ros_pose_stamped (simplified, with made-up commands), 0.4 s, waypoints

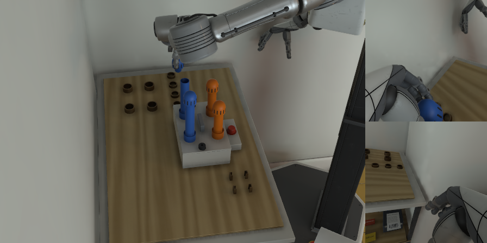R 275 -204 900, 5 33 -94, 99 -11 1, 104, tips 9 -10 133, 25 112 135, 7 113 135, -11 113 131. L 545 166 1026, 2 0 -100, -22 98 -1, 33, tips 14 -24 134, 26 -73 135, 7 -74 135, -11 -47 60. Base. Camera -49 1510 2079, 29 -68 -68, -92 -39 -1
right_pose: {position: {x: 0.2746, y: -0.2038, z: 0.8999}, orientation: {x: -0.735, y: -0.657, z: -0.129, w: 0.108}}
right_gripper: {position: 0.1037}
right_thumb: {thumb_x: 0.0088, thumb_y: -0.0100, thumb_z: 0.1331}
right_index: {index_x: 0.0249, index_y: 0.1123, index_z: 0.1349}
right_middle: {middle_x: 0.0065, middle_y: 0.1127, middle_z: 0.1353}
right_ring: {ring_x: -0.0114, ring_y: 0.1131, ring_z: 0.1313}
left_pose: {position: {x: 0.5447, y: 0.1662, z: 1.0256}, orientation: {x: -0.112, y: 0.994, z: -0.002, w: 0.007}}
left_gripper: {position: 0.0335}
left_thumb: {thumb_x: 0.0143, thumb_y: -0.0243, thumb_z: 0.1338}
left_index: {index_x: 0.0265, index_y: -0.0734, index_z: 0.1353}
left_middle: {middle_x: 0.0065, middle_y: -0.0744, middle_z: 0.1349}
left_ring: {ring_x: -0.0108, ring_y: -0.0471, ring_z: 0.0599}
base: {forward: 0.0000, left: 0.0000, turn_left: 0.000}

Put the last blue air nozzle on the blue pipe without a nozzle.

right_pose: {position: {x: 0.2746, y: -0.2037, z: 0.9000}, orientation: {x: -0.735, y: -0.657, z: -0.129, w: 0.108}}
right_thumb: {thumb_x: 0.0088, thumb_y: -0.0099, thumb_z: 0.1331}
right_index: {index_x: 0.0249, index_y: 0.1122, index_z: 0.1349}
right_middle: {middle_x: 0.0065, middle_y: 0.1127, middle_z: 0.1354}
right_ring: {ring_x: -0.0114, ring_y: 0.1130, ring_z: 0.1314}
left_pose: {position: {x: 0.4977, y: 0.2391, z: 1.0854}, orientation: {x: -0.046, y: 0.999, z: 0.000, w: 0.000}}
left_gripper: {position: 0.0185}
left_thumb: {thumb_x: 0.0171, thumb_y: -0.0529, thumb_z: 0.1252}
left_index: {index_x: 0.0238, index_y: -0.0581, index_z: 0.1310}
left_middle: {middle_x: 0.0063, middle_y: -0.0613, middle_z: 0.1304}
left_ring: {ring_x: -0.0107, ring_y: -0.0465, ring_z: 0.0603}
base: {forward: -0.0001, left: 0.0001, turn_left: 0.000}
